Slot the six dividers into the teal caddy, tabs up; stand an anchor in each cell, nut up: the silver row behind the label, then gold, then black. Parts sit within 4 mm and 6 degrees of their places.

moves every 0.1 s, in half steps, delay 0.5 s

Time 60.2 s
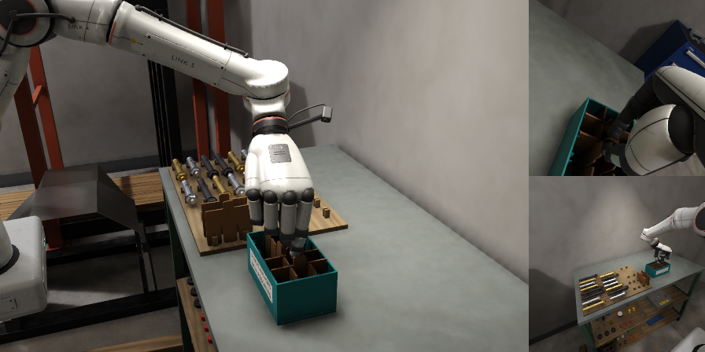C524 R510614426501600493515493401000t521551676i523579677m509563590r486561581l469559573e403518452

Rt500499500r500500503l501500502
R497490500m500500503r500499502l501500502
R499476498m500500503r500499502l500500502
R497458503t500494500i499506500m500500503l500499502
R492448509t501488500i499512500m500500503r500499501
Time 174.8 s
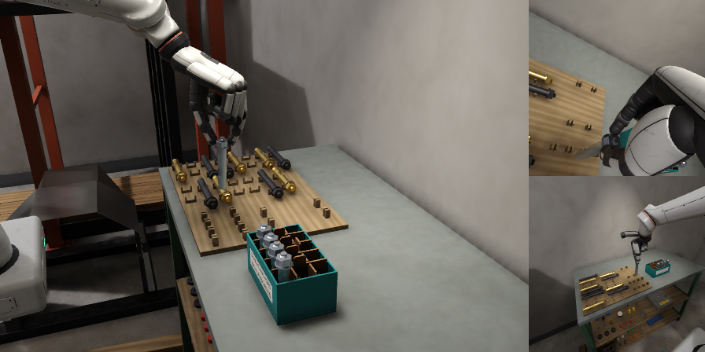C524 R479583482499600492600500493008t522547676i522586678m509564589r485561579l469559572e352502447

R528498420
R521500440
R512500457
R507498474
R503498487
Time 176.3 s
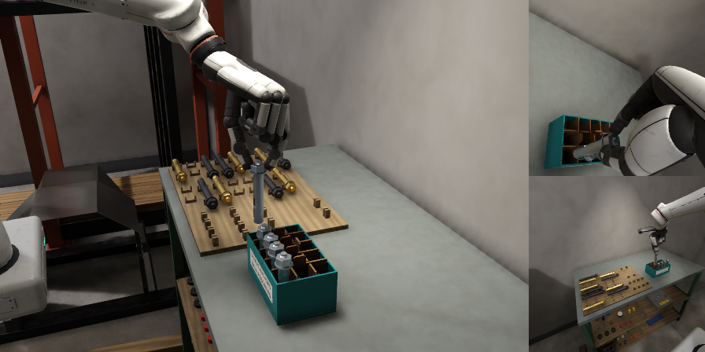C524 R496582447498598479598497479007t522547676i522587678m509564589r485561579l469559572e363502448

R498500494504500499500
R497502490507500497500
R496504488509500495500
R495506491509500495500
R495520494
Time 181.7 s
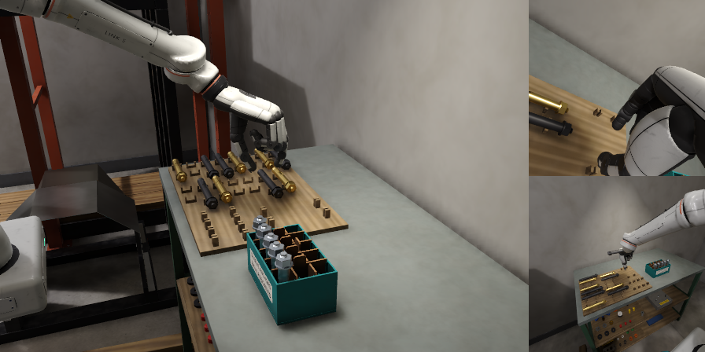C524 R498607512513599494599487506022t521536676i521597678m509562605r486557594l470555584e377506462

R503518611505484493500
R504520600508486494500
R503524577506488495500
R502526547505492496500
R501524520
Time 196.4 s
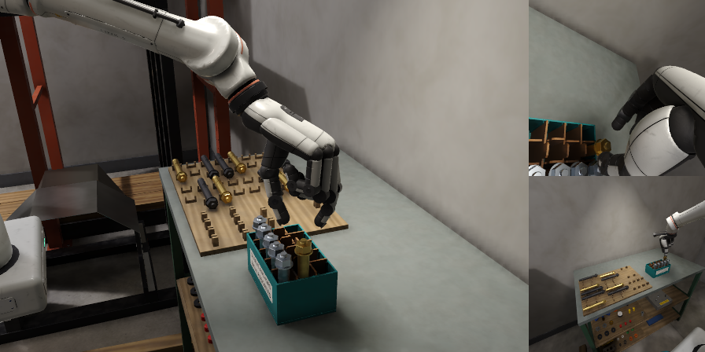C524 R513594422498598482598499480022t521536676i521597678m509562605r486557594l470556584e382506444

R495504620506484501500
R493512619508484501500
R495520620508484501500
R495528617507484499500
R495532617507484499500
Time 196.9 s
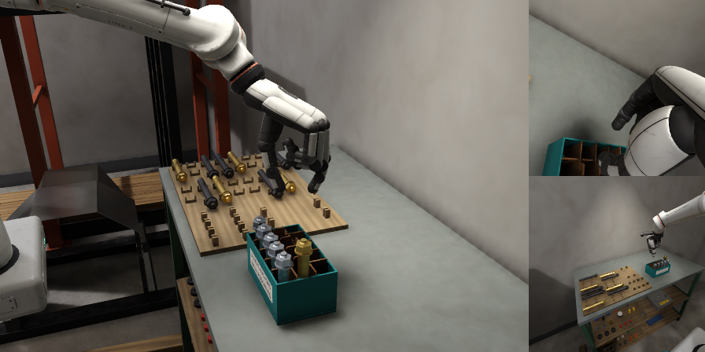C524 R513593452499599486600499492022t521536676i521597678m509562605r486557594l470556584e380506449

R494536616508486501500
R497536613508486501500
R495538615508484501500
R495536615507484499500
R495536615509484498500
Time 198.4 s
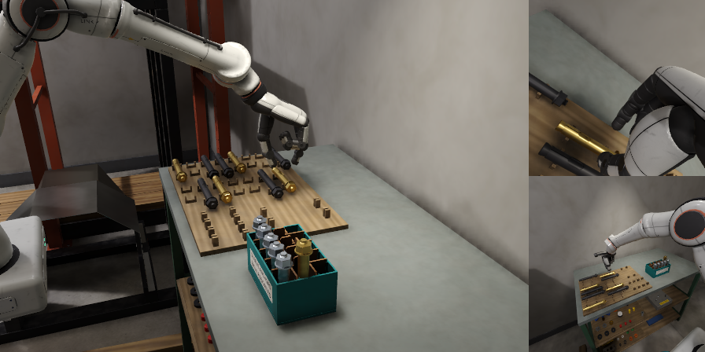C524 R510619540500600499595500531022t522536676i521597678m509562605r486557594l470556584e398519474

hold
R502498496
R501498494
hold
hold
hold
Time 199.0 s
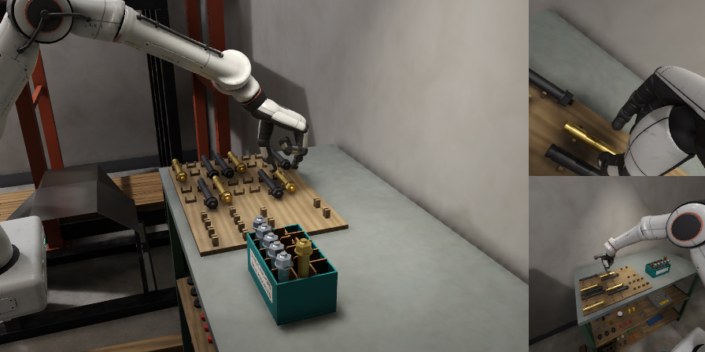C524 R510622540501600500595499531022t522536676i521597678m509562605r486557594l470556584e398520475

R499502498t500505500i500495500
R499504498t500509500
R499506498t500504500i500495500
R497506497t500503500i500495500
R497506497t499503500i500495500
R499504498t500503500
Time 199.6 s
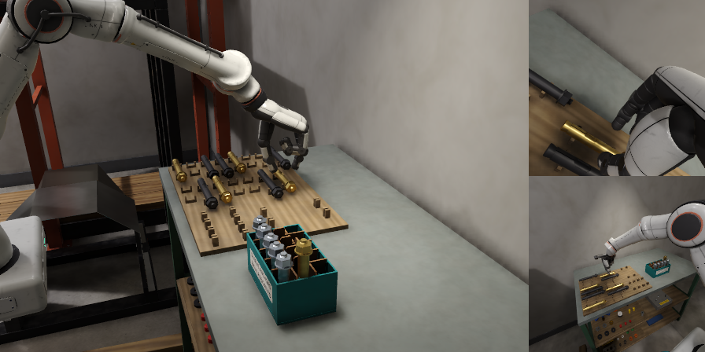C524 R511622540501600500595499531022t522536676i521597678m509562605r486557594l470556584e399520475

R499504498i500497499
R497506500t501506499i501492498m500500497r500501497l500500498
R499506498t500501500i500498500m499500500r500501500l501500500
R499506498t500504499i500496499m500500499r500500499l500500499
R497508497t499497501i499504501m500500502r500500502l500500501
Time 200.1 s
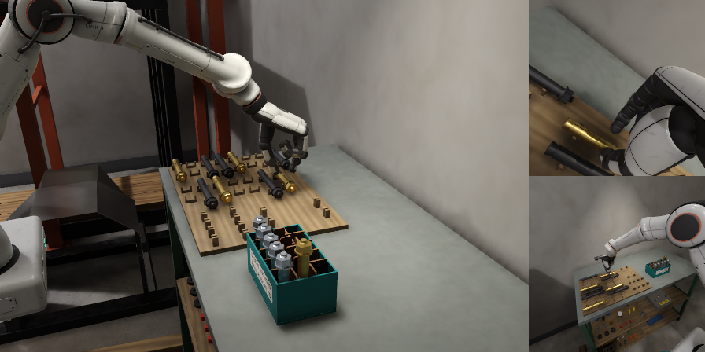C524 R511624540501600500595499531009t521545676i522588678m509562605r486557594l470556584e399520475

R497510497l500500501
R499510498
R499510498t500499500
R499508498
R499508498i500501500
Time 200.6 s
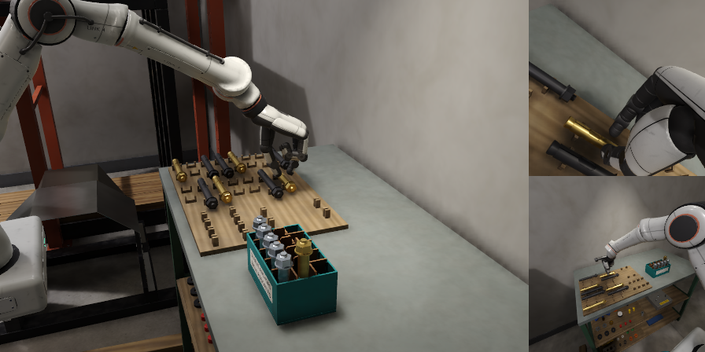C524 R510626540501600500595499531002t522549676i523583677m509562604r486557593l470556583e400521475

R499508498
R497508497
R497504497
hold
R499500498i500498500
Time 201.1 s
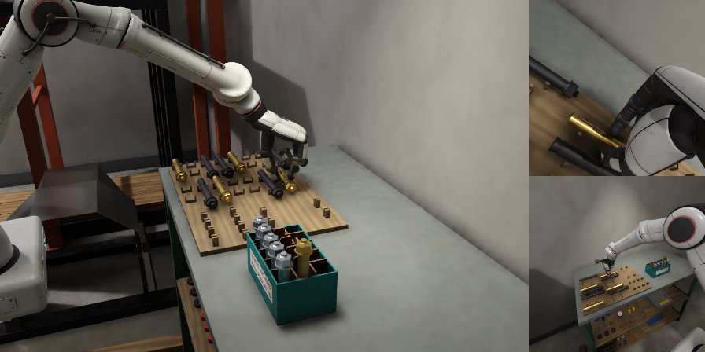C524 R510629540501600500595499531007t521546677i522586678m509562605r486557594l470556585e401522476

Ri500496500
Ri500496500
Ri500495500
Rt501505499i501496499m500500499r500500499l500500499
Rt501511497i501491496m500500496r500500496l501500496
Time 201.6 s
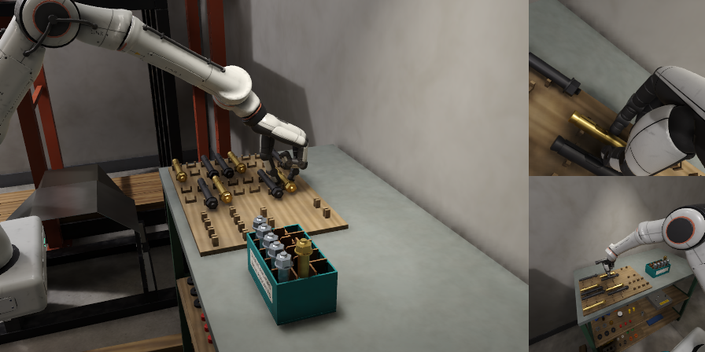C524 R510631540501600500595499531007t521546676i522587678m509562605r486557594l470556585e401522476

Rt501516496i502487495m500499495
Rt501514496m500500495r500500496l501501496
Rm500500495r500500496l501501496
Rm500500496r500500496
Rm500500496r499501496l500501497
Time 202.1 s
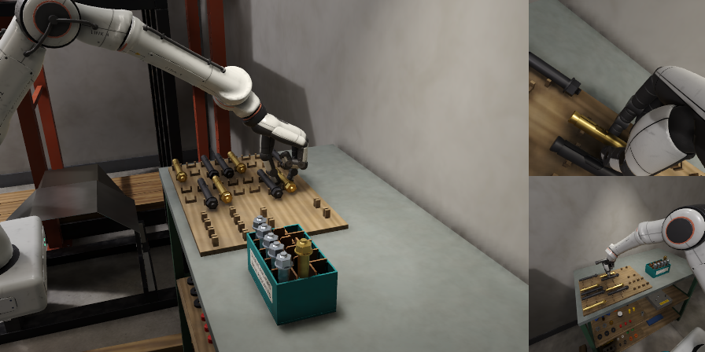C524 R510631540501600500595499531005t521547676i522583678m509562605r486557593l470556584e401522476

Rm500500496r499501496l500501497
hold
Rm500500496r500501496l500501497
hold
R500496500m500501496r500502497l500501498
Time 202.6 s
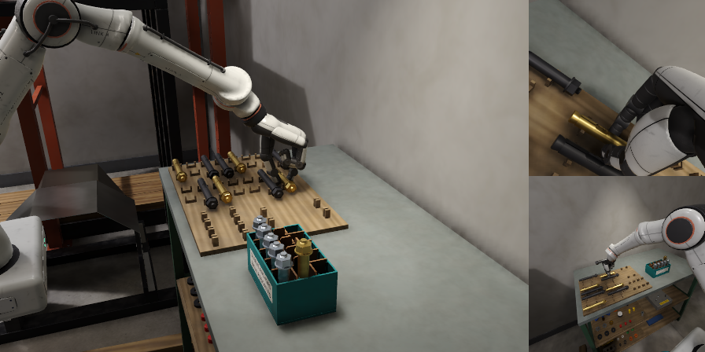C524 R510631540501600500595499531003t521548676i522583678m509562597r486557586l470557578e401522476

hold
R499496498
Rr499502499
R499488498
R499474498
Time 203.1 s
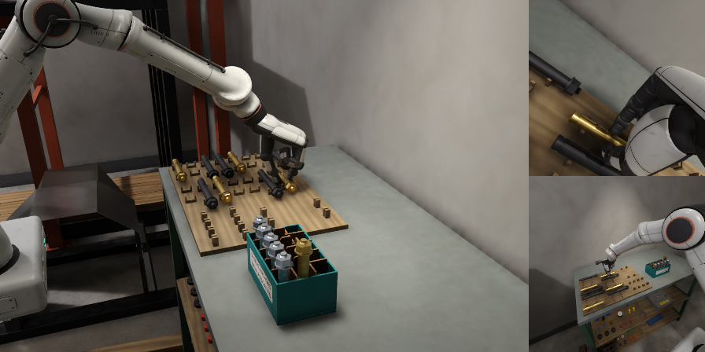C524 R510631540501600500595499531003t521548676i522583678m510563592r486559581l469559573e401522476

R499458498
R499448498
R500448490
R503456475
R507470448499500498500
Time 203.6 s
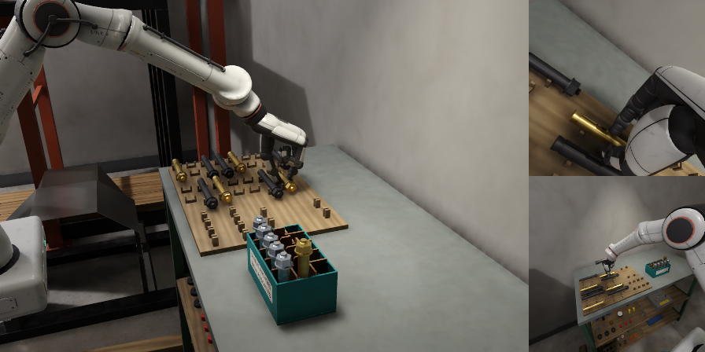C524 R510629540501600500595499531004t521548676i522583678m510564590r485561579l469559573e400521476

R508488424
R510496407497500500500
R512498397
R512496397497500500500
R512498397497500500500
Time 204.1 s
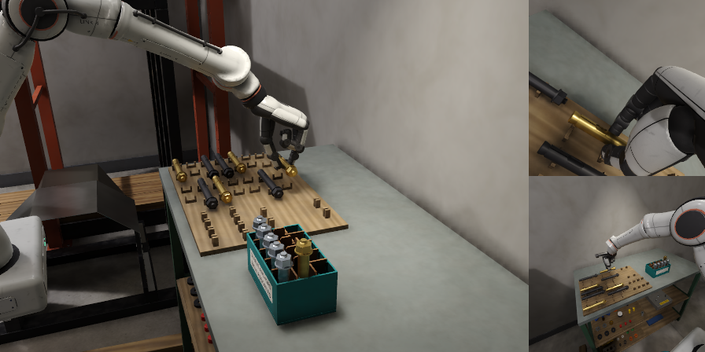C524 R511618534502600500595498531004t521548676i522583678m510564589r485561579l469559573e397517472

R510500404497500500500
R509504413497502500500
R508518437497502500500
R503540462497500500500
R499548483
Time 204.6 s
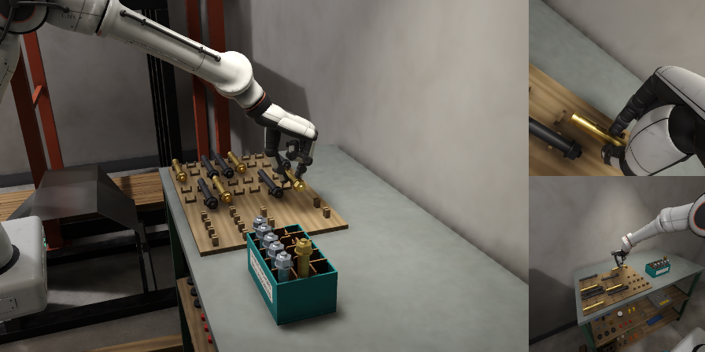C524 R515618508503600498595498532004t521548676i522583678m510564589r485561579l469559573e394513462

R497538497
R497528500t501507498i501493498
R497520500t499500500i500499500
R497508500t500499500i500501500
Rt500498500i500501500
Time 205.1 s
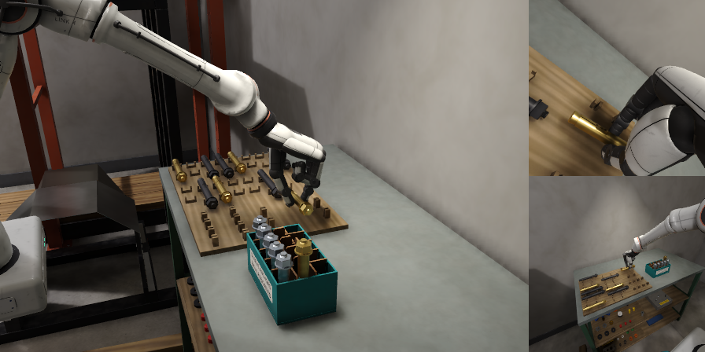C524 R516626493503600497595499531004t521548676i522583678m510564589r485561579l469559573e397514458

R499500498i500502500
Rt500498500i499503500
Rt500492500i499510500m500498504r500498505l501498503
Rt500491500i499510500m500496506l501496505
R499498493501500502500t501493500i500508500m499499510r500498509l501498507
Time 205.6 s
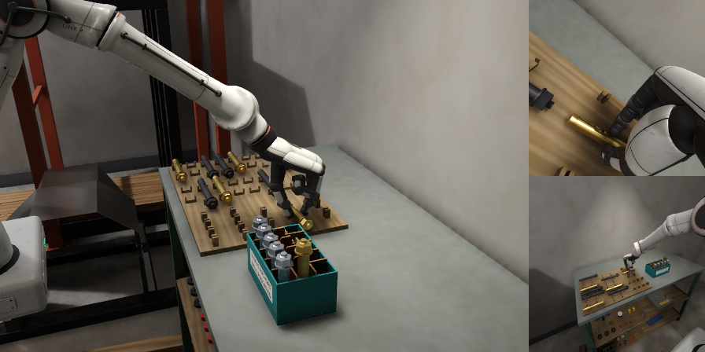C524 R516631493503600496595498531006t521546676i522584678m510564589r485561579l469559573e398515458

R502496483504500502500m499500506r500498507l501499505
R507494474506500501500i500501500m500500504r500500505
R509494464507500499500m500500503r500500503l500500502
R511496460m500500503r500500503l500500502
R510498458m500500503l500500503
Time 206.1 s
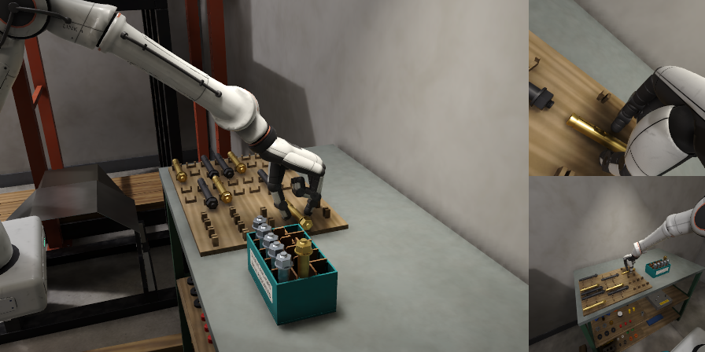C524 R516631493502600496595499531019t521537676i522595678m509560596r486559586l469556578e399515458

R509500464m500500503r500499502
R506500472m500501503l501500502
R502500483
R499498493m500501502
hold
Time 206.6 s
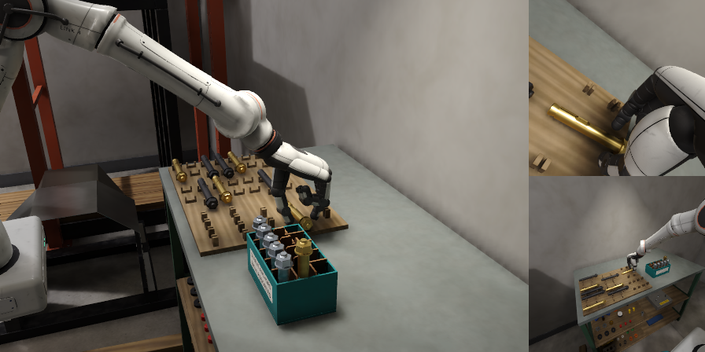C524 R519630484502600501595498532021t521536676i522597678m509560602r486558593l469556583e400516454

hold
hold
hold
hold
R496500501
hold
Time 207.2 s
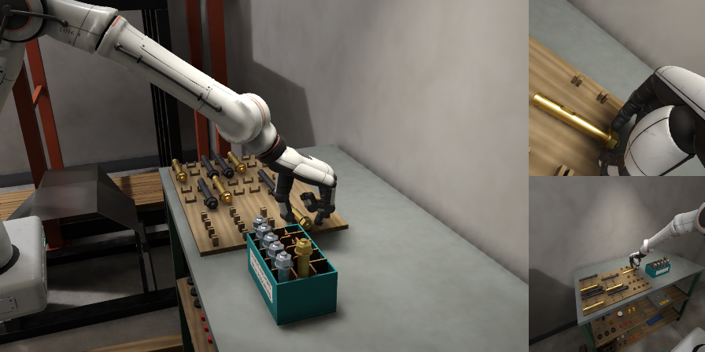C524 R520631480502600501595498531021t521536676i522597678m509561605r486557594l470556585e401516453

R498498501
hold
R499498498
R502500499501498502500
R503502500500494503500
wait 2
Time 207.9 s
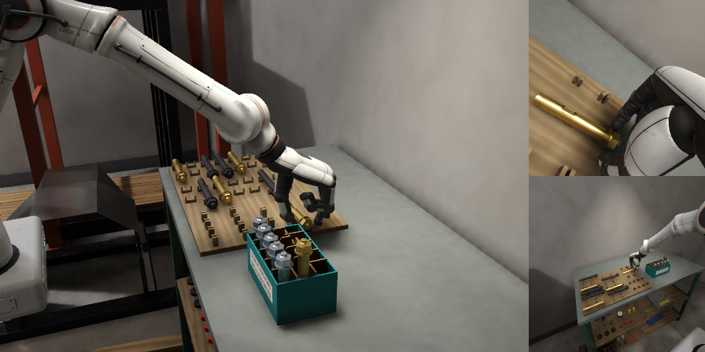C524 R520631480502600501595498531021t521536676i522597678m509561605r486557594l470556585e401516453

R499496498
Rt500504500i500495500
hold
Rt500504500i500495500
Rt500503500i500495500
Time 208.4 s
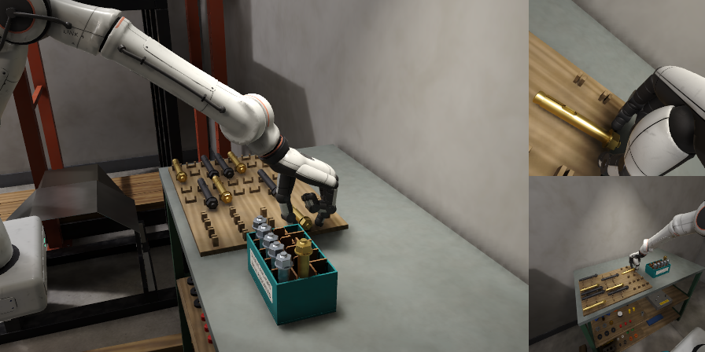C524 R521631480501600500594499534021t521536676i522597678m509561605r486557594l470556585e402517453

Rt500503500i500495500
Rt500503500i500495500
Rt499503500i500495500
Rt500501500i500497499
Rt500507498i501491497m500500497r500501497l500500498
Rt501513496i502487495m500499495r500500496l501500496
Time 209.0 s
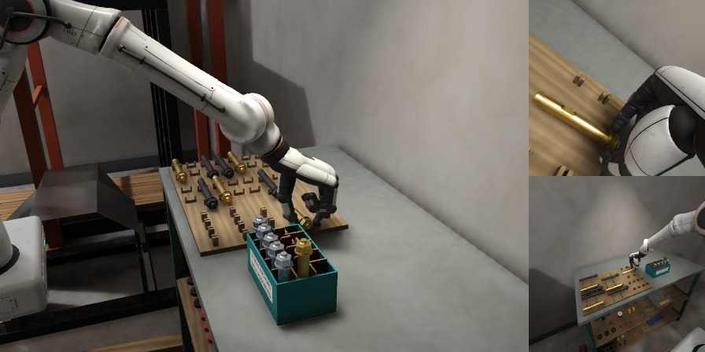C524 R521631480501600500594499534013t522541676i522590678m509561606r486557594l470556585e402517453

Rt501514496i502487496r500500496l501501496
Rt501514497i502486496m500500495r500500496l501501496
Rt501513497m500500495r500500496l501501496
Rr500501496
Rm500500496r500501496l500501497
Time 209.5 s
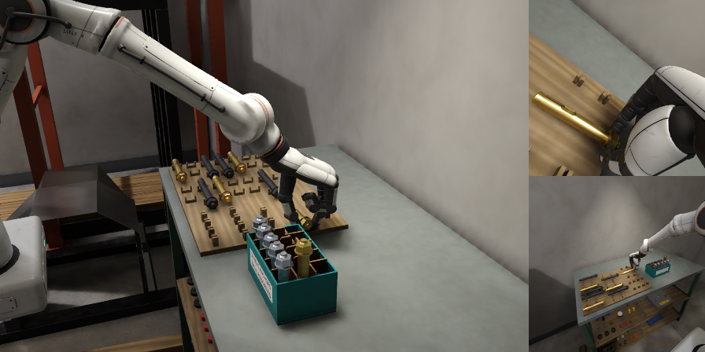C524 R521631480501600500594499534009t521543676i522586678m509562604r486557592l470556583e402517453

R498492501m500500496r500501496l500501497
R497480503503500500500
R493462508m500500496r499501497l500501497
R493446513506500501500
R490436523506500501500m500501497r500502498l500501498
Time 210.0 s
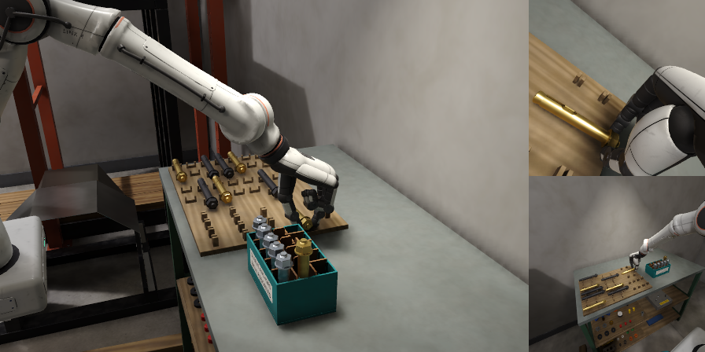C524 R521631480501600500594499534007t522545676i522586678m510561597r486557585l470557577e402517453

R488432530507500502500
R483434539m499502498r500502499
R481440546
R479448556501498502500
R477458560
